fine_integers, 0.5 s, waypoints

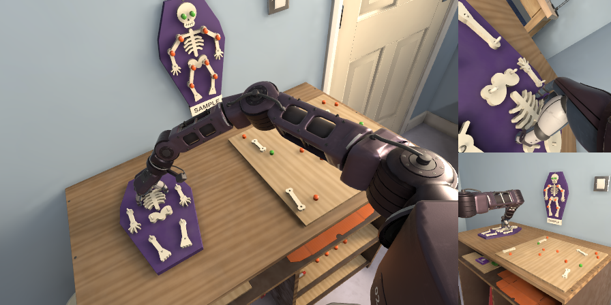R 625 -335 27, 12 -17 -98, 83 56 0, 47, tips 12 -1 104, 13 82 105, 5 37 57, -9 34 51, -18 34 46. Base. Camera 270 109 640, 16 -70 -69, -99 -10 -13
62538,-33474,2672,13855,26111,-1423,4740,1220,-53,10431,1262,8200,10522,536,3694,5681,-874,3422,5066,-1802,3356,4575,0,0,0

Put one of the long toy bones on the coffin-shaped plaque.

62569,-33459,3769,13857,26111,-1423,5411,1220,-553,10431,1269,8449,10515,536,3687,6171,-868,3416,5437,-1829,3353,4759,-2,-3,0
